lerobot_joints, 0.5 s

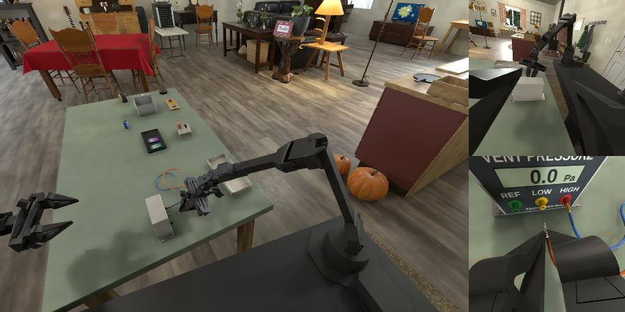R joints 46 31 95 51 28 81, 393 -15 35, 12 64 -76, 95 14 27, 4. L joints 1 4 129 86 90 42, 345 263 218, -7 -100 -6, -99 7 -9, 66. Camera -127 -30 697, 72 -27 -64, -35 -94 0
{"right_j1.pos": 46.3, "right_j2.pos": 31.0, "right_j3.pos": 95.1, "right_j4.pos": 50.9, "right_j5.pos": 27.5, "right_j6.pos": 81.5, "right_grip.pos": 7, "left_j1.pos": 0.8, "left_j2.pos": 3.9, "left_j3.pos": 129.3, "left_j4.pos": 85.6, "left_j5.pos": 89.9, "left_j6.pos": 41.8, "left_grip.pos": 100}

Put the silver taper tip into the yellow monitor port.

{"right_j1.pos": 47.3, "right_j2.pos": 32.0, "right_j3.pos": 93.1, "right_j4.pos": 48.8, "right_j5.pos": 27.5, "right_j6.pos": 84.2, "right_grip.pos": 0, "left_j1.pos": 0.8, "left_j2.pos": 3.9, "left_j3.pos": 129.3, "left_j4.pos": 85.6, "left_j5.pos": 89.9, "left_j6.pos": 41.8, "left_grip.pos": 100}
